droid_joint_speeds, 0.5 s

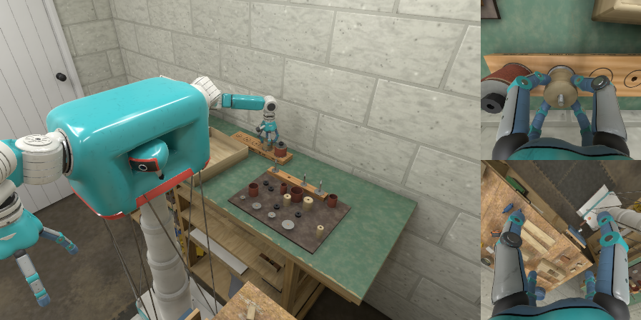R joints 85 105 -59 127 115 -101 -43, 298 -379 454, 1 -9 -100, 2 100 -9, 126, tips 0 -73 123, 72 0 123, 0 72 123, -72 0 123. L joints -48 44 46 86 64 -82 -4, -13 738 78, 0 0 -100, -71 -70 0, 44, tips 0 28 123, 29 0 123, 0 -29 123, -29 0 123. Torso joints 625. Base. Camera 775 -360 901, -55 61 -58, 75 66 -1

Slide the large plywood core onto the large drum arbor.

[0.00, 0.00, 0.00, 0.00, 0.00, 0.00, 0.00, 0.00, 0.000, 0.000, 0.000, 0.000, 0.000, 0.000, 0.000, 0.000, 0.000, 0.000, 0.000, 0.000, -0.07, 0.03, 0.09, 0.11, 0.06, -0.09, 0.06, 0.53, 0.000, 0.031, 0.004, 0.036, -0.002, 0.005, 0.000, -0.036, 0.005, -0.037, -0.002, 0.005, 0.000, 0.000, 0.000, 0.000]
